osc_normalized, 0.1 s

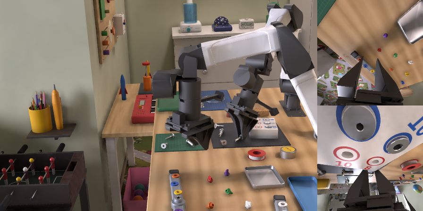R 286 12 17, 39 30 -87, -62 78 0, 17. L 425 270 104, 3 -2 -100, -70 72 -4, 36. Camera 428 1352 580, 9 -94 -32, -100 -8 -5

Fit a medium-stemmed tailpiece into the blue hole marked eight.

[0.000, 0.000, 0.000, 0.000, 0.000, 0.000, 0.81, 0.000, 0.000, 0.000, 0.000, 0.000, 0.000, 0.06]
